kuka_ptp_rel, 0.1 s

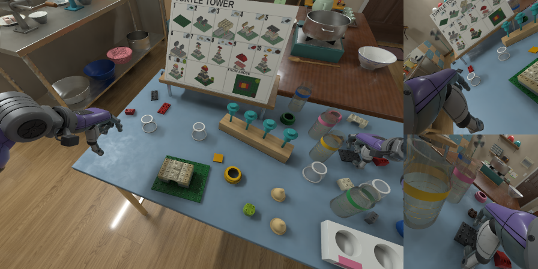R joints 33 42 12 73 46 -55 -12, 490 -524 766, 0 0 -100, 99 -17 0, 32, tips 15 14 109, 15 79 109, 6 44 74, -10 40 66. L joints 46 67 -32 118 54 -57 22, 472 269 888, 0 0 -100, -94 34 -1, 50, tips 15 -2 124, 15 -91 125, 6 -44 74, -10 -40 66. Torso joints 437. Base. Head 0 52. Camera 159 0 1313, 61 0 -79, 0 -100 0

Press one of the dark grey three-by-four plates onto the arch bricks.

R: PTP_REL {A1 0.01, A2 -0.12, A3 -0.07, A4 -0.24, A5 -0.02, A6 0.25, A7 -0.14}
R: GRIP(27.7)
R: SET_thumb({thumb_x 0.5, thumb_y 2.6, thumb_z -1.0})
R: SET_index({index_x 0.5, index_y -2.5, index_z -1.0})
L: GRIP(50.1)
